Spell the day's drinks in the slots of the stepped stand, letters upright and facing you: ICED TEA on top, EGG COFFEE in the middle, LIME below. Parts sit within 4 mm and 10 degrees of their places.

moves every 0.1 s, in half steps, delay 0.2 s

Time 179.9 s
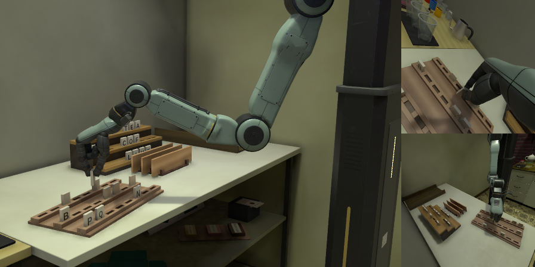C512 R423592563495600500400495502000t519544649i522566651m508553578r486550570e538564569

R497498562500464500500
R497500562500464500500
R497500562500466500500
R497502562500466500500
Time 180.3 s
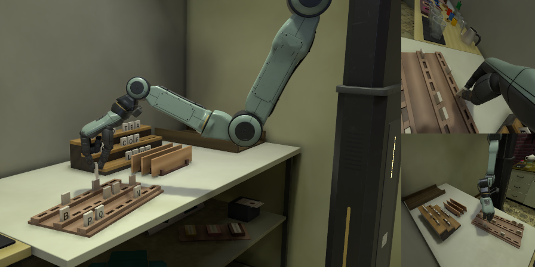C512 R422591577495600498404495474000t519544649i522566651m508553578r486551570e534563576

R498504564500464500500
R498506564500464500500
R497510562500464500500
R497512562500464500500
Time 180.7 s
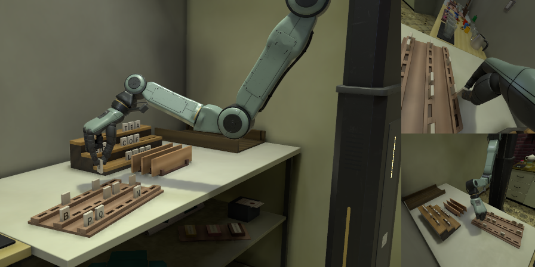C512 R422592591495600497414494449000t519544649i522566651m508553578r486551570e528559585

R497512562500464500500
R498516564502464499500
R498522559502468499500
R498524555500470500500
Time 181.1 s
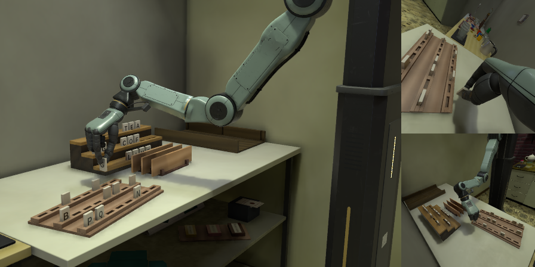C512 R421595604496600496431494427000t519544649i522566651m508553578r486551570e519551595

R498528548500474500500
R498532540500482500500
R498534529500488500500
R499530517503492501500
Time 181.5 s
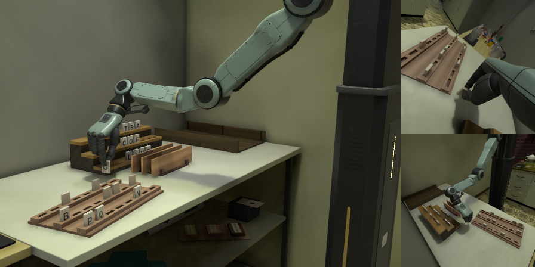C512 R421601616497600495449494414000t519544649i522566651m508553578r486551570e510540606

R500522507t503508498r500500499
R503512501
R500502500500500500500
hold
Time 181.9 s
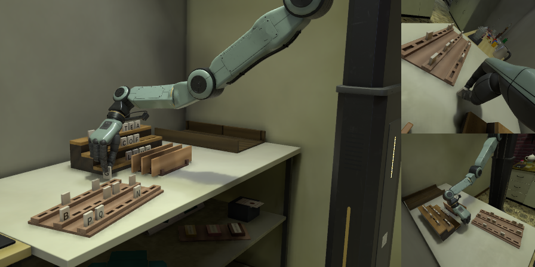C512 R421607619497600495453494412000t520544649i522566651m508553578r486551569e505533610

hold
R500504500
R500508500503500501500t501506498i501494498
R500508500t500502499i500498499
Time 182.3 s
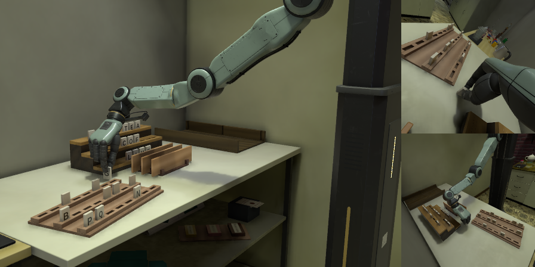C512 R421607619497600495453494412000t520544649i522566651m508553578r486551569e505532610

Rt500499500i500501500
R500502500
R500502500t500499500i500501500
Ri500501500
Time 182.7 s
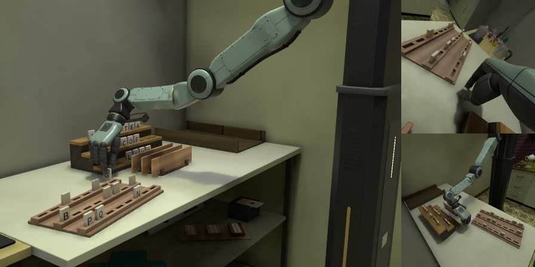C512 R421608619497600496453495412000t520543649i522568651m508553578r486551569e505533610

R500498500t501497500i500503500
R500488500t500494500i499507500m500500502r500499503
R502478499m500499506r500499506
R507470496505500497500t500497500m500499505r500499507
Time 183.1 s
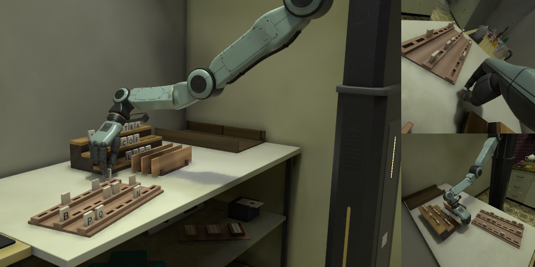C512 R421608619497600496453495412001t520541649i522570651m508553578r486551569e505533610

R514468492508504493500m500497505r500499506
R509480492506522494500t500501500m500499505r500499505
R503494498501544497500m500499504
R501500502500562500500i500499499
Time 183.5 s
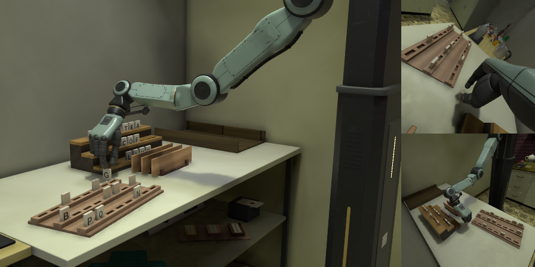C512 R422602618500600500450500413007t520537649i521575651m508551584r486549577e508537607

R501500502500572500500m500501502
R502502499500572500500
R499502498501570502500m500501502
R499502498501570502500m500501502
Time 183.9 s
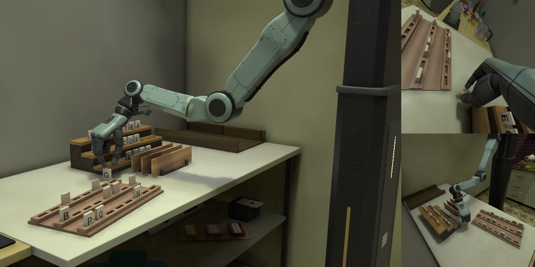C512 R423602619501600500415501447006t520538649i521574650m508551588r486548579e519550600

R500500500500568500500
R500500500500564500500
R500500500503562501500
R499502498503562501500
